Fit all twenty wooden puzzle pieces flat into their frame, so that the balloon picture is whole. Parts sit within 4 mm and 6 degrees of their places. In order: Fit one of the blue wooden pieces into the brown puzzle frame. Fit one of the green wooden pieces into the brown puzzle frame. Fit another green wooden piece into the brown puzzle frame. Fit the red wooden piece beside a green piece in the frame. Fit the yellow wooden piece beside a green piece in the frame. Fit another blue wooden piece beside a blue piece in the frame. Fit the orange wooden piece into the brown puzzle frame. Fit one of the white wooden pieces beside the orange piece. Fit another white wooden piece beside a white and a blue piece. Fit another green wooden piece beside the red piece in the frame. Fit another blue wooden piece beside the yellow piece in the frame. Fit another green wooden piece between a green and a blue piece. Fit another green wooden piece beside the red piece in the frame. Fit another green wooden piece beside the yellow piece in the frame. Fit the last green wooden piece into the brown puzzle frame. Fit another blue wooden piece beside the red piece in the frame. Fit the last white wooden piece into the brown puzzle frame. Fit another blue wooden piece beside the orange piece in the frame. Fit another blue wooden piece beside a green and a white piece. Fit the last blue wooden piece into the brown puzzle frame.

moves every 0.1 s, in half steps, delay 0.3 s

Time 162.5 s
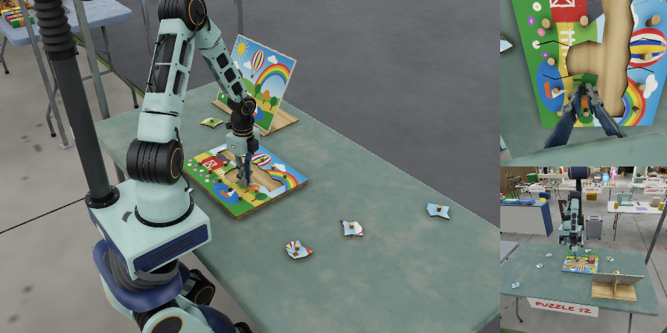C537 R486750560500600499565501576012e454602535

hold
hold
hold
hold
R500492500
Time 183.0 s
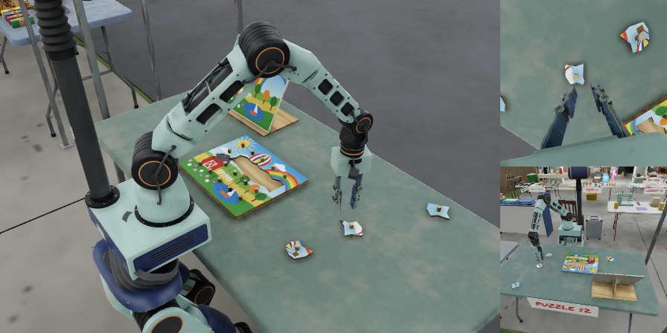C537 R563738510499600501401499485035e504608485

hold
hold
hold
hold
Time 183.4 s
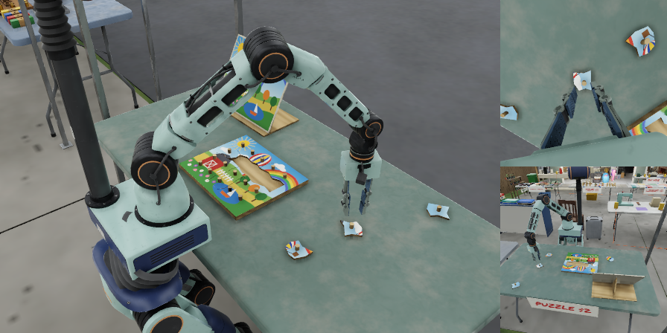C537 R565738507500600500401500489035e505609484

R500518500
R500538500
R501554502
R501558502
R500548500
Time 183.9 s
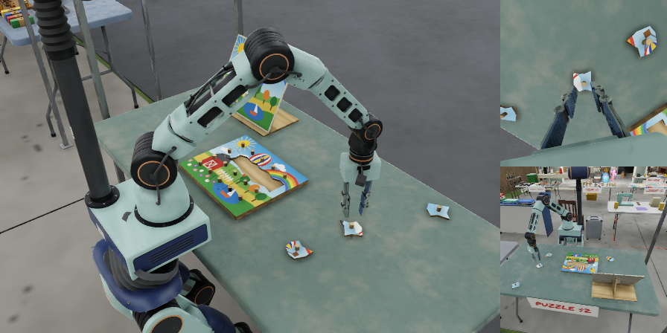C537 R565742507500600500401500489035e506611484

R500534500
R500518500
R500506500
hold
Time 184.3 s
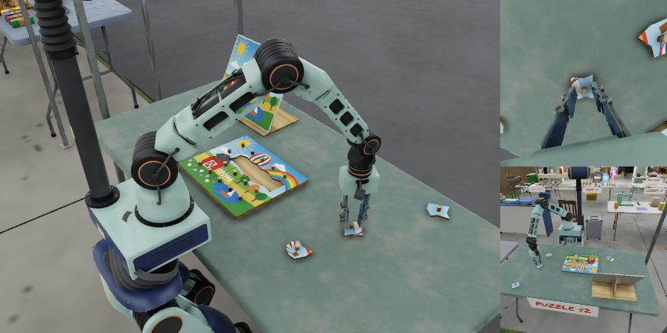C537 R565752507499600500401500489035e511617486

R500498500500500500465
R500500500
hold
hold
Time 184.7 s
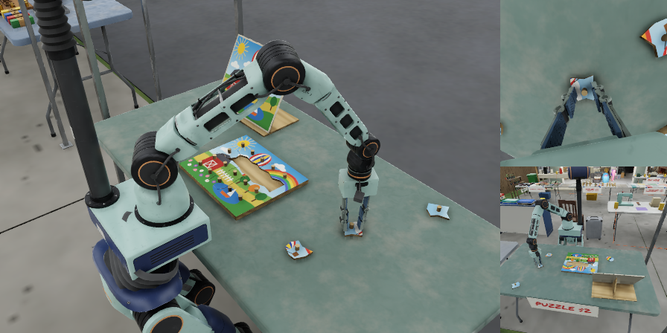C537 R565753507500600500401500489034e511617486

hold
hold
hold
hold
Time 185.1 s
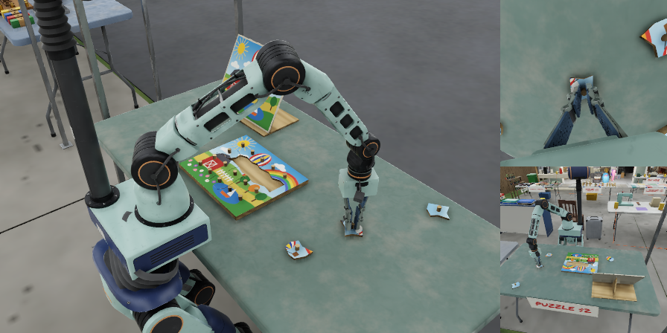C537 R565753507500600500401500489013e511617486

R498482501
R496464505500498500500
R479446519500494500500
R459444539500488500500
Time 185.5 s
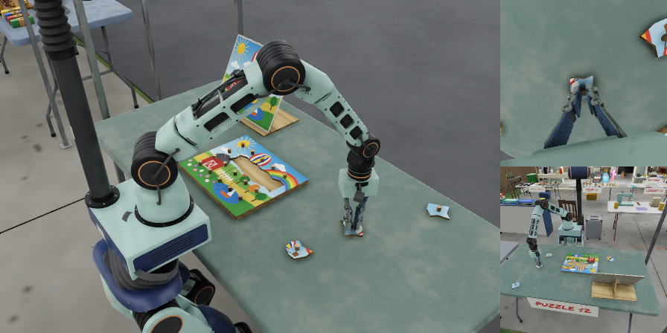C537 R565752507500600500401500489012e510616486

R435456565500484500500
R416476583498482501500
R409492593498482501500
R407498594500480500500
